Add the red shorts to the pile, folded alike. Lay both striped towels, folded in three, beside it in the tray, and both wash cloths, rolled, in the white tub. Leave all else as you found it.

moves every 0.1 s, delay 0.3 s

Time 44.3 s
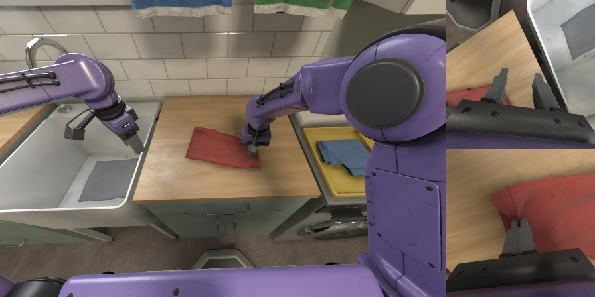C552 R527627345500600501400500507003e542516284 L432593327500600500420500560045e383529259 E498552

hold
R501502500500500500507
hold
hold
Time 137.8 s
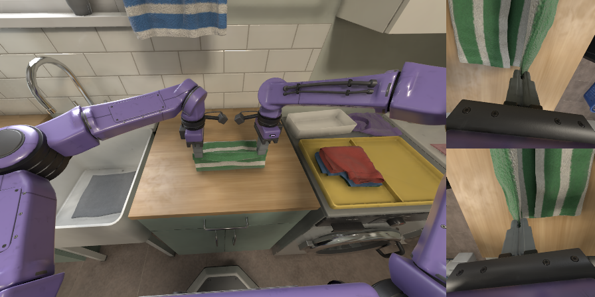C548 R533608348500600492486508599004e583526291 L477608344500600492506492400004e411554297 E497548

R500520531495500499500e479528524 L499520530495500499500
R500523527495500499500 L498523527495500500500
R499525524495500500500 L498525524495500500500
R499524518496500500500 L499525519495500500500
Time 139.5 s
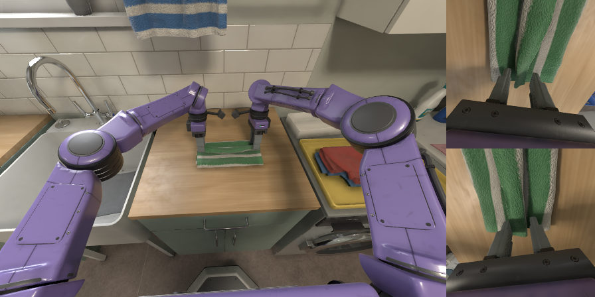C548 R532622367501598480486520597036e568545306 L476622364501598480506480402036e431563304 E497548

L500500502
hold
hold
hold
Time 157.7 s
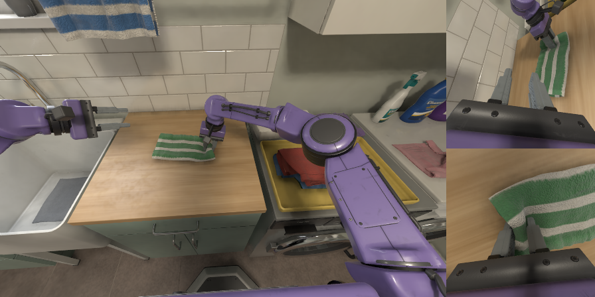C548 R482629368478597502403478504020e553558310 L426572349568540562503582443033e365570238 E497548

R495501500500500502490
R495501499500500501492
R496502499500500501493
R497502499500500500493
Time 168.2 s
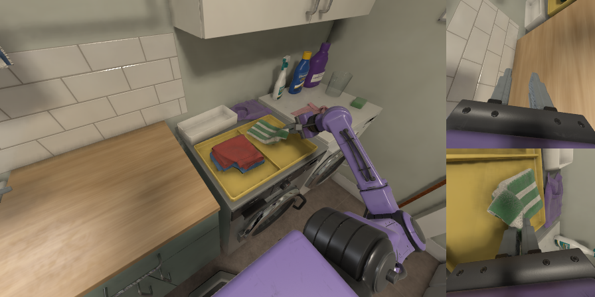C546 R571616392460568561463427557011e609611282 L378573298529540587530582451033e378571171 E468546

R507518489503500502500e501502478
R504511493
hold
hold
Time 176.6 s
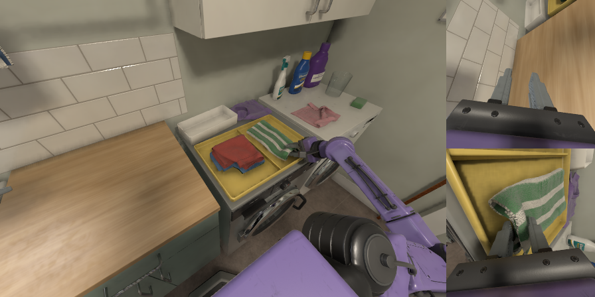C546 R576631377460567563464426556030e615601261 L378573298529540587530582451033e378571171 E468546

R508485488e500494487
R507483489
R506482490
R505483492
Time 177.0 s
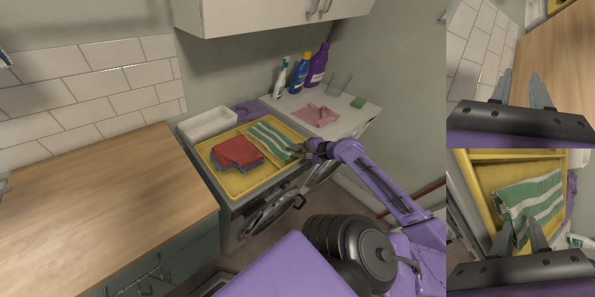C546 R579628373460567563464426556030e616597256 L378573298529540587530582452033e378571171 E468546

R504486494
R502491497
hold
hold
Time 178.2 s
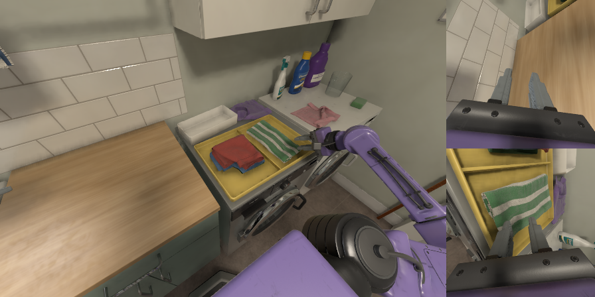C546 R574610376458567561464426556030e619591261 L378573298529540587530582452033e378571171 E468546

R459459520499497502500
R460463517499497503500
R460467514500496504500
R459471510501494505500
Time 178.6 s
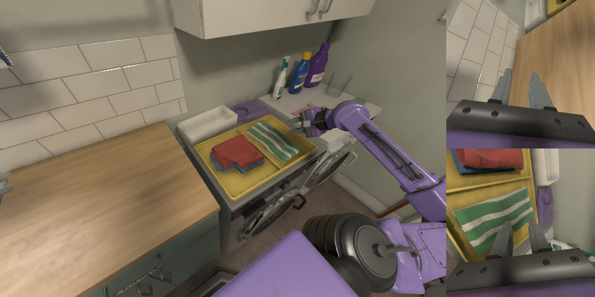C546 R562598383455567559464426556030e620584276 L378573298529540587530582452033e378571171 E468546

R456474506503493507500
R451476501503492508500
R448477496504491509500
R443478491504491509500
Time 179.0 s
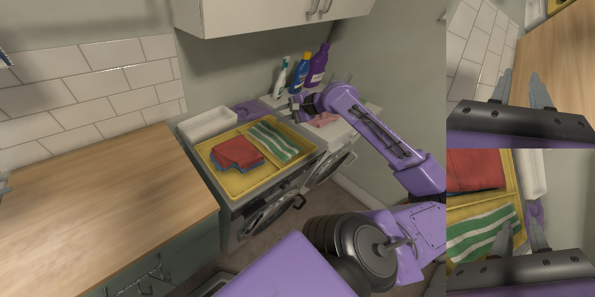C546 R549588386448564556464424554030e618580288 L378573298529540587530582452033e378571171 E468546

R441479487504491509500
R438480484503491508500
R437482482503491508500
R435483479503491509500
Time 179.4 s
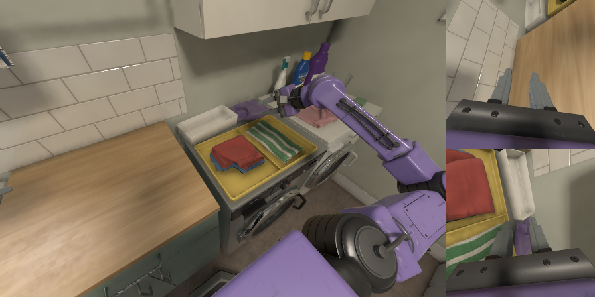C546 R530580384437556553467418547030e616578295 L378573298529540587530582452033e378571171 E468546

R434483478504491509500
R434483476504491509500
R434483475504491509500
R435483475504491509500
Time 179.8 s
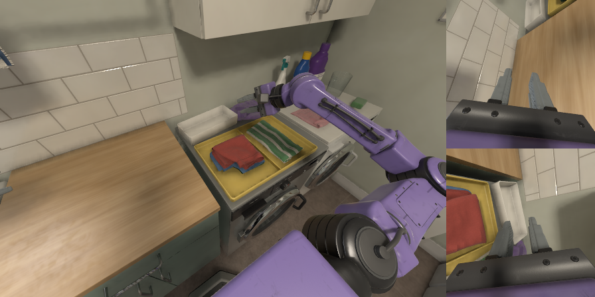C546 R509574378427548548471414541030e612575303 L378573298529540587530582451033e378571171 E468546

R436484475503490509500
R438483477503490509500
R440483479504491509500
R444482481506492509500
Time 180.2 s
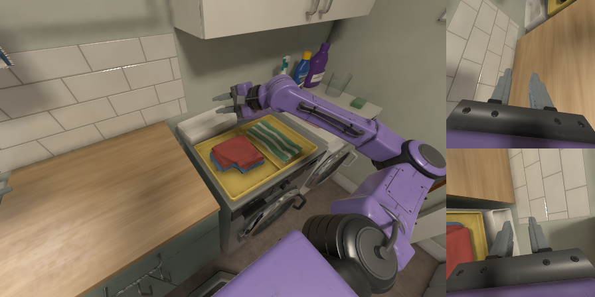C546 R487569370418539542475410535030e606570312 L378573298529540587530582452033e378571171 E468546

R447482483510492509500
R449481485514493510500
R450480486517494511500
R451479486519494511500
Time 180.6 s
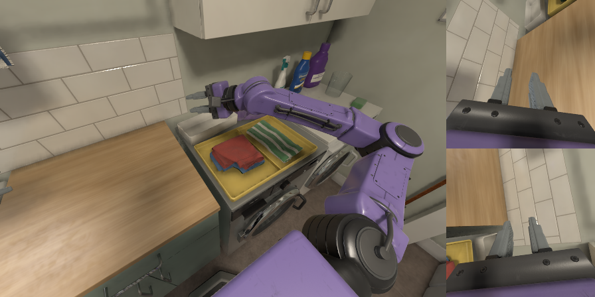C546 R468563363411528535481406527030e596565321 L378573298529540587530582451033e378571171 E468546

R452479486520494511500e464509524
R453480485520494512500e462520524
R454480486520495512500e458532524
R455480487520495512500e454539521 Le500500501
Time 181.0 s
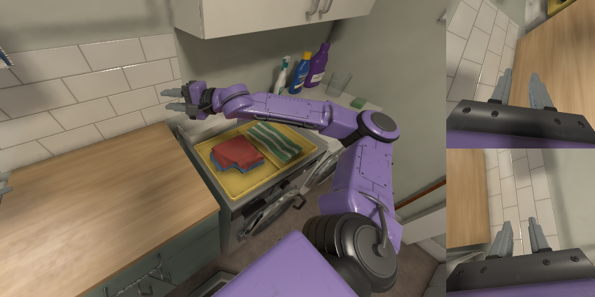C546 R451557359406510532491401506030e585563329 L378573298529540587530582452033e378571171 E468546

R456480488521496512500e450545518
R457480488521496512500e448547513 Le500500500
R458480487521496512500e446545508
R459480487520495512500e446543502
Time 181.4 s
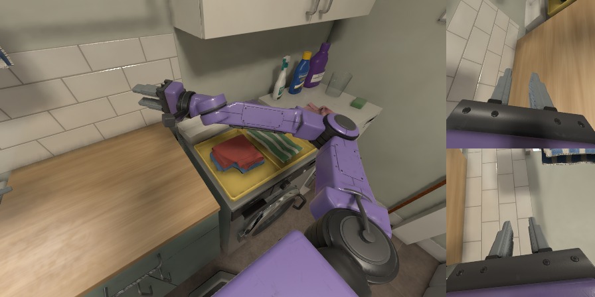C546 R436550353404491526505402483030e570573336 L378573298529540587530582451033e378571171 E468546

R460482488520496512500e445538498
R461482488520496512500e445534494
R461482487520496511500e446526492
R461482486520495511500
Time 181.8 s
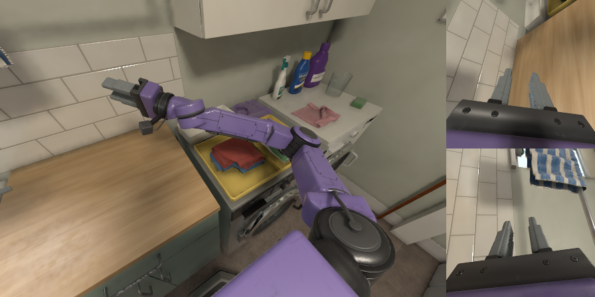C546 R422543348405474516519409462030e553587338 L378573298529540587530582452033e378571171 E468546

R462483486520495511500
R464483486520495512500
R466484485520495511500
R471486487517496510500
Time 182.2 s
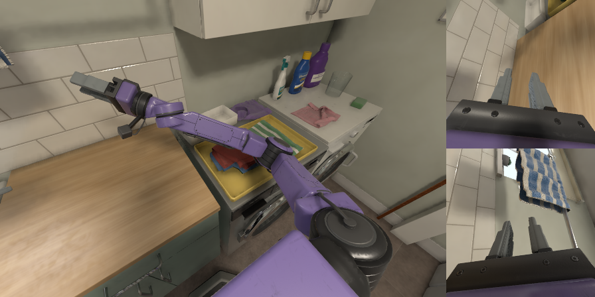C546 R409538344409460503532424444030e536593336 L378573298529540587530582451033e378571171 E468546

R477489489514497507500
R486493494
R494496497504499502500
hold
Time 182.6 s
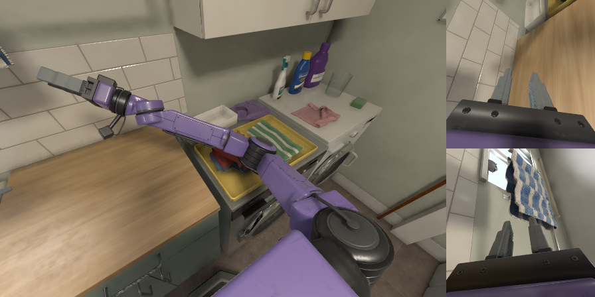C546 R398533339414450489543441432030e524589333 L378573298529540587530582452033e378571171 E468546

hold
hold
hold
E508497
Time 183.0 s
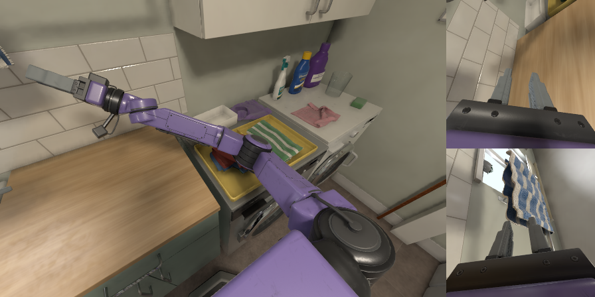C546 R396532339415449486545444430030e521587333 L378573298529540587530582451033e378571171 E468546

E532488
E565475
E598463
E618455
E622453
E607459
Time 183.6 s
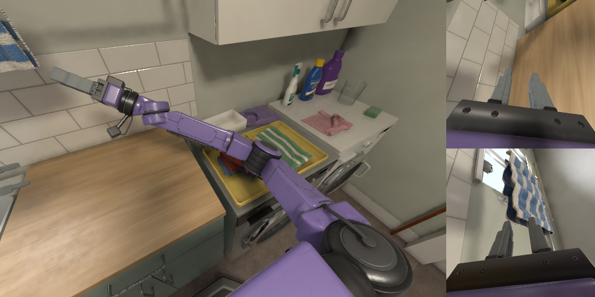C542 R421534356414449504530444423030e542589325 L394574321547540579520582446033e369572196 E480542

E575471
hold
hold
hold
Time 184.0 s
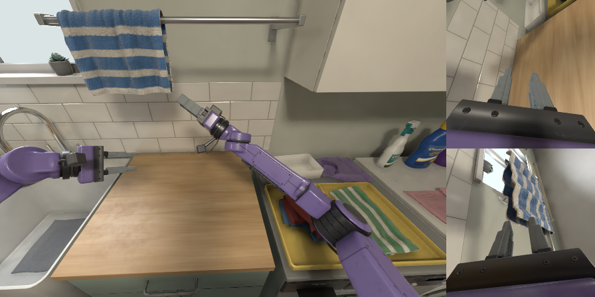C532 R481537375423449539495444417030e578592297 L442578354575540552496582443033e367576251 E504532

hold
hold
hold
hold
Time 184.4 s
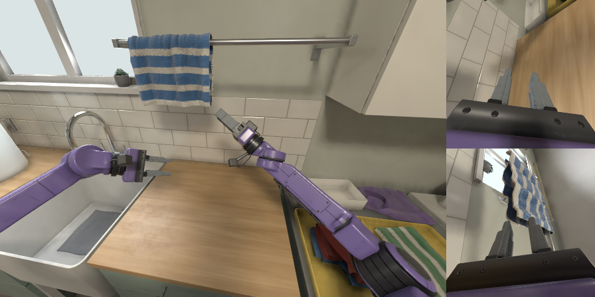C530 R495538376427449546487444418030e585593288 L454579359580540545490582444033e370577263 E510530

L500500501
L498498506501498499500
L493496515503495499500
L487493527505490497500
L481490540507486496500
L473487550510482495500
L466482559513478494500
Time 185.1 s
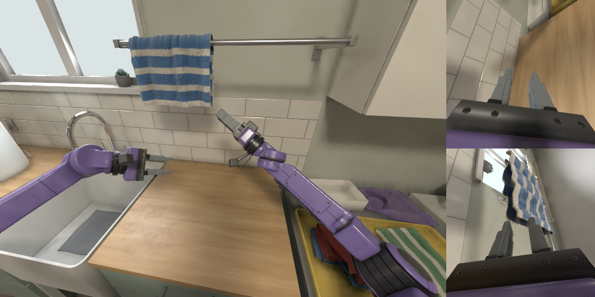C530 R495538376427449546487444418030e585593289 L452577364577537551495584446033e370577264 E510530

L457477565516475492500
L450471568519473491500
L443466567522473490500
L438460563526473490500
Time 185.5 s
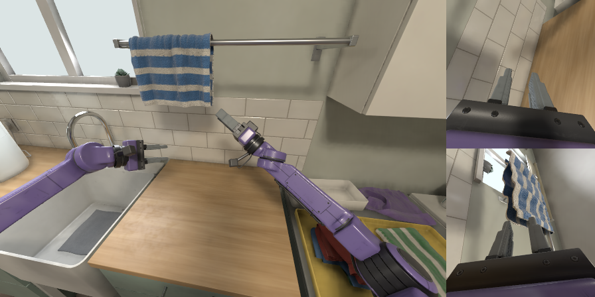C530 R495538376428449546487444418030e585593288 L442573381567526570511590457033e371577268 E510530

L435455556529474491500
L436450546532476492500
L439447534535480494500e512497521
L445447522538484496500e513496522
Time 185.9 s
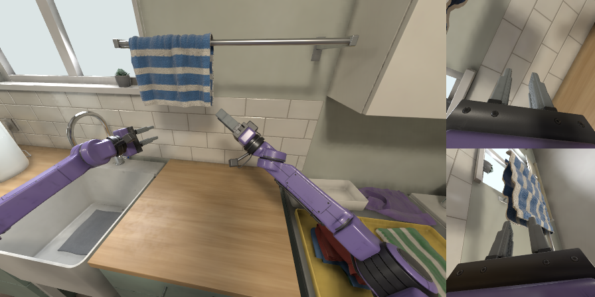C530 R495538376428449547487444418030e585593288 L421558404540493591531595493033e374577274 E510530

L456448509539489500500e513496522
L470451498539495504500e514498520
L484457488538499508500e515497520
L497466480536504512500e515498519
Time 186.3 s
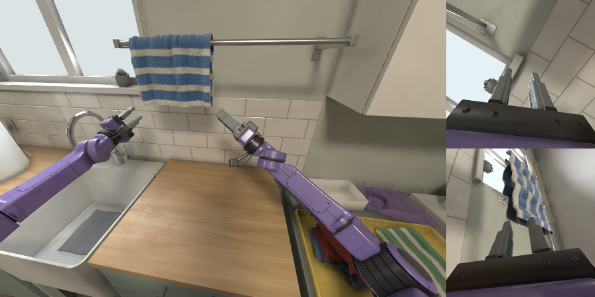C530 R495538376428449546487444418030e585593288 L405543411525459588533589532033e378576281 E510530

L509475475533508516500e516496520
L518485472529511519500e515497517
L524496472524513522500e515496517
L527505472520514523500e514496514
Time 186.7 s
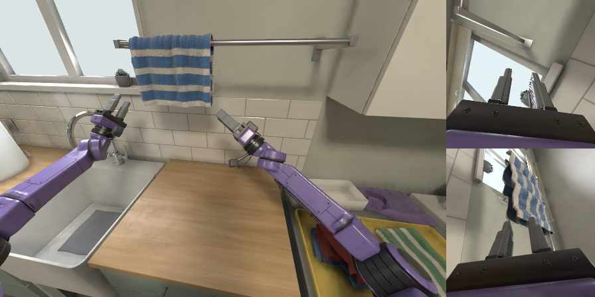C530 R495538376428449546487444418030e585593288 L402530405535429561523570568033e382575287 E510530

L527513474516514524500
L526517477512513524500
L523520480509512523500
L519520483507510520500
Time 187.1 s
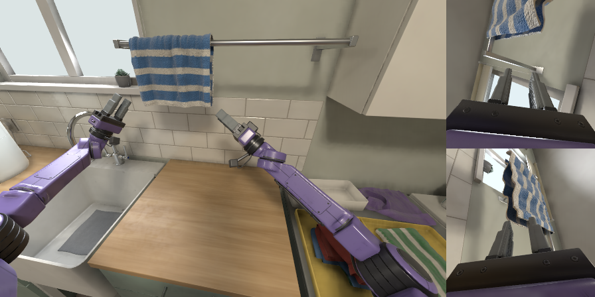C530 R495538376427449546487444418030e585593288 L411532396562431537518558579033e387574292 E510530

L515519487505508517500
L511516490503506513500
L507511494501504509500
L504506496501503505500
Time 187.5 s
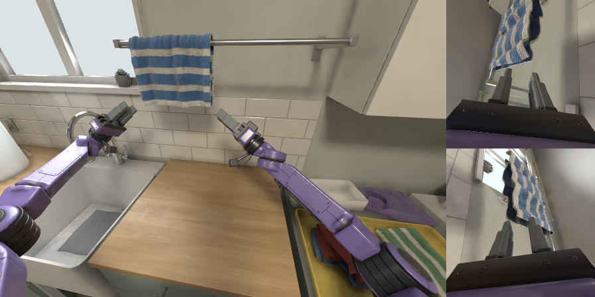C530 R495538376427449546487444418030e585593288 L416538391578443525514556582033e390573295 E510530

hold
L501501499
L500500500500500500500
hold
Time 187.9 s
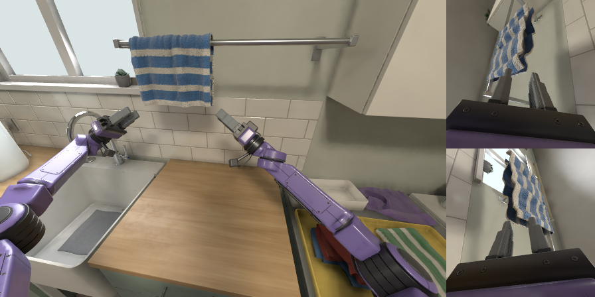C530 R495538376427449546487444418030e585593288 L418541390583449521513556582033e391573296 E510530

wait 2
R498498502500500500504e499495501 L503497500500500500503
R496496505500500500507e496491503 L506495501500500500509
R493494507e493487505 L510492502
R491492509500500500503e490485506 L512490503500500500504
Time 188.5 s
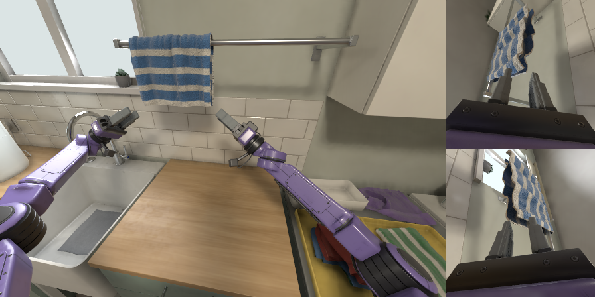C530 R495538376427449546487444418034e585593289 L418541390583449521513556582036e391573296 E510530

R489491508e488487506 L514488502
R488490507e487487506 L515488501
R487490505e488487505 L515488499
R486489504e487487505 L515488499
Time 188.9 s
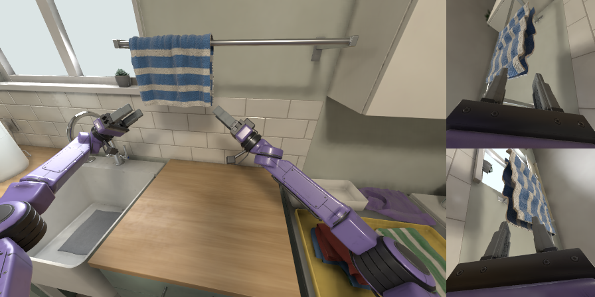C530 R492535379427449546487444418040e582588290 L422537391583449521513556582046e392571297 E510530

R485489503e488486504 L516488498
R485489503e487487504 L516489498
R484489503e486486504 L516490497
R484489502e488484504 L516490496
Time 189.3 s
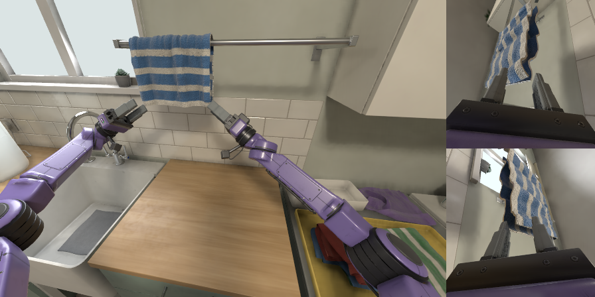C530 R488532380427449546487444418040e578584292 L427534391583449521513556582046e391570296 E510530

R485491501e489487502 L514491496
R488492500e491489502 L511493497e498498498
Re494494501 L507495498e499496498
L504498499
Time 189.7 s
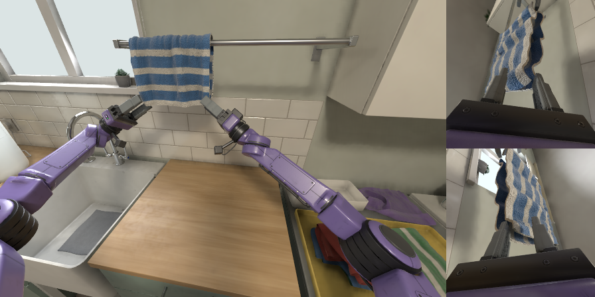C530 R482529381427449546487444418040e573579293 L432530390583449521513556582046e390568294 E510530

hold
hold
hold
hold
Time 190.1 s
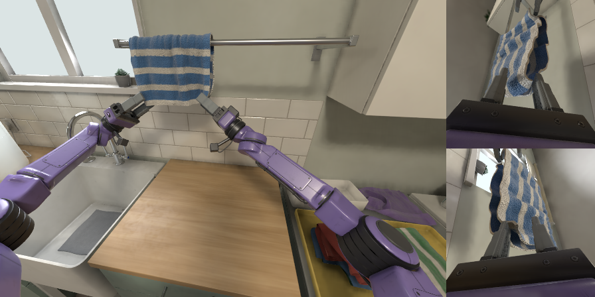C530 R481528381427449546487444418040e572578293 L434529389583449522513556582046e390567294 E510530

hold
hold
hold
hold
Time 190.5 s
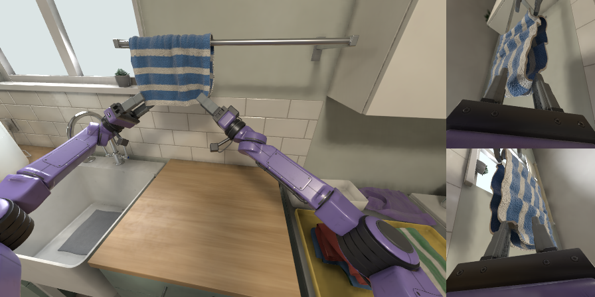C530 R481528381427449546487444418040e572578293 L434529389583449521513556582046e390567294 E510530

hold
hold
hold
hold
hold
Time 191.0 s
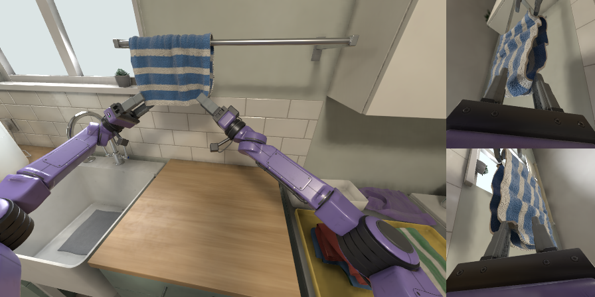C530 R481528381427449546487444418040e572578293 L434529389583449521513556582046e390567294 E510530

R502502500502500500500 L498501500
R505504500504500499500 L495503501501500500500
R510507500506500499500 L491506503502500500500
R513509499507500499500e510496498 L488509504503500500500e506503505
R515510499508500499500e511494498 L486510505e508506508
R515511499509500499500e510492498 L485510504503500499500
R515511499509500499500 L486511504503500499500
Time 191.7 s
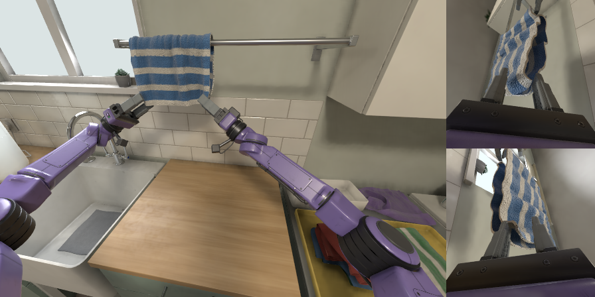C530 R483529381427448544487448416040e573578293 L432530390583449521513555583046e391568295 E510530

R515510499509500499500 L486510504503500499500
R513510499507500499500e506498498 L488510504502500500500
R511508499506500499500e505498498 L491507503502500500500
Re502496500 L494504501
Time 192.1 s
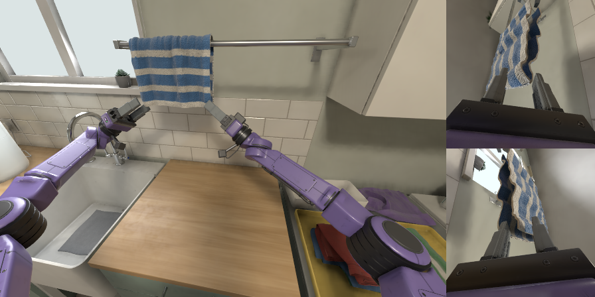C530 R488534381426444538486458411040e577578292 L426536391583447519514552585046e394571298 E510530

L497501500
hold
hold
hold
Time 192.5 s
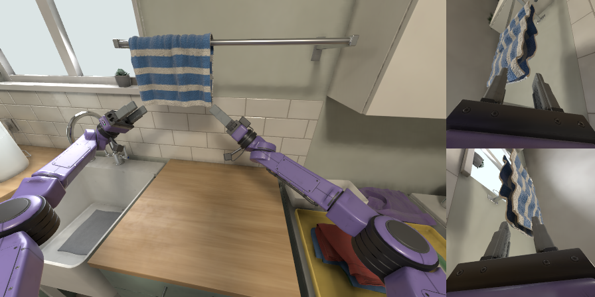C530 R491535381426443535486462408040e578575292 L424536392583447518513550585046e397571300 E510530

hold
hold
hold
hold
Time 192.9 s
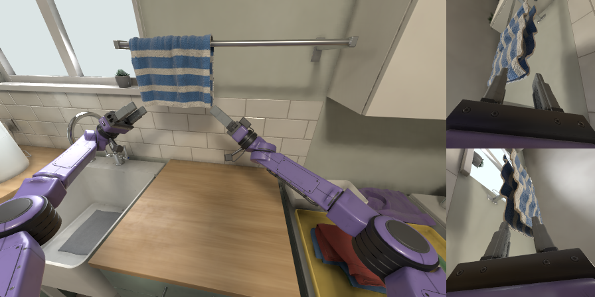C530 R491536381426443535486463408040e578576292 L424537392583447518514550585046e397572301 E510530

hold
hold
hold
hold
